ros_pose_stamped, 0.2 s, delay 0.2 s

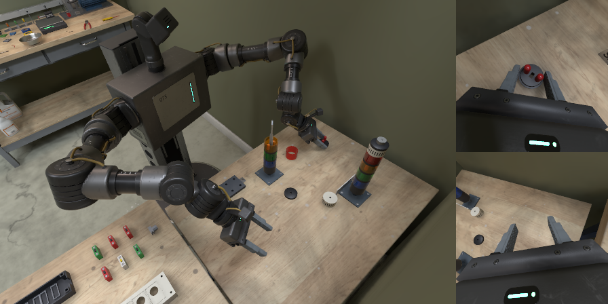R 722 -243 188, 68 28 -68, 38 -93 0, 62. L 633 344 23, 63 37 -68, 50 -87 0, 49. Base. Camera 880 -498 862, -48 48 -73, 76 64 -8
right_pose: {position: {x: 0.7222, y: -0.2433, z: 0.1875}, orientation: {x: -0.900, y: -0.177, z: -0.391, w: 0.078}}
right_gripper: {position: 0.0620}
left_pose: {position: {x: 0.6329, y: 0.3440, z: 0.0231}, orientation: {x: -0.887, y: -0.235, z: -0.384, w: 0.104}}
left_gripper: {position: 0.0491}
base: {forward: 0.0000, left: 0.0000, turn_left: 0.000}

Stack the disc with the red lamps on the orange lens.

right_pose: {position: {x: 0.7217, y: -0.2435, z: 0.1880}, orientation: {x: -0.900, y: -0.177, z: -0.391, w: 0.078}}
left_pose: {position: {x: 0.6263, y: 0.3326, z: 0.1075}, orientation: {x: -0.890, y: -0.222, z: -0.387, w: 0.096}}
left_gripper: {position: 0.0431}
